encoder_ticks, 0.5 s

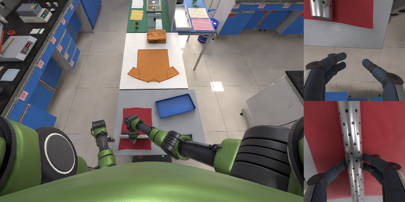R joints -54 17 49 30 -90 48, 274 135 822, 3 -1 -100, 100 -1 3, 28, tips 0 -22 145, 12 23 147, -12 23 147. L joints 29 -16 88 -21 -111 -30, 211 341 841, -7 0 -100, -100 1 7, 34, tips 0 26 146, 12 -25 146, -12 -25 146. Torso joints 830. Base. Head 0 63. Camera 96 2 1816, 45 0 -89, 0 -100 0
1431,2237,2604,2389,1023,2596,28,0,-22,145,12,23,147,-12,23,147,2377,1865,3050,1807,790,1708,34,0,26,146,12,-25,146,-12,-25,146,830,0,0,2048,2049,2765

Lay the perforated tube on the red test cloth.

1431,2238,2601,2390,1025,2595,34,0,-26,145,12,26,147,-12,26,147,2377,1865,3050,1807,790,1708,34,0,26,146,12,-25,147,-12,-25,147,830,0,0,2048,2047,2764
